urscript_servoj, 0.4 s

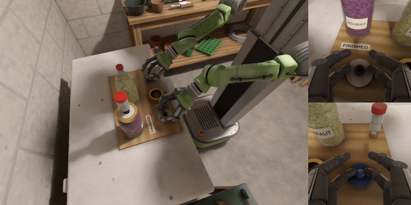R joints -23 -45 65 64 141 41 -65, 532 -79 51, 80 5 -60, 5 -100 0, 34, tips 18 -25 147, 18 25 147, -18 14 144, -18 -14 144. L joints -13 -44 54 77 143 44 -69, 522 161 48, 80 8 -60, 10 -99 0, 36, tips 18 26 147, 18 -26 147, -18 -26 147, -18 26 147. Torso joints 798. Base. Camera 618 427 586, -12 -52 -85, -96 27 -3
servoj([-0.4047, -0.7825, 1.1274, 1.1235, 2.4652, 0.7223, -1.1318]) # right
rq_move(186) # right
set_thumb([0.018, -0.025, 0.147]) # right
set_index([0.018, 0.025, 0.147]) # right
set_middle([-0.018, 0.014, 0.144]) # right
set_ring([-0.018, -0.014, 0.144]) # right
servoj([-0.2322, -0.7741, 0.9351, 1.3477, 2.4968, 0.7596, -1.1984]) # left
rq_move(183) # left
set_thumb([0.018, 0.026, 0.147]) # left
set_index([0.018, -0.026, 0.147]) # left
set_middle([-0.018, -0.026, 0.147]) # left
set_ring([-0.018, 0.026, 0.147]) # left
set_torso([0.798])
set_base([0.000, 0.000, 0.0000])

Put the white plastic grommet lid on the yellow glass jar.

rq_move(185) # right
set_middle([-0.018, -0.002, 0.137]) # right
set_ring([-0.018, 0.002, 0.136]) # right
servoj([-0.2394, -0.7900, 0.9359, 1.3624, 2.4878, 0.7630, -1.1883]) # left
rq_move(181) # left
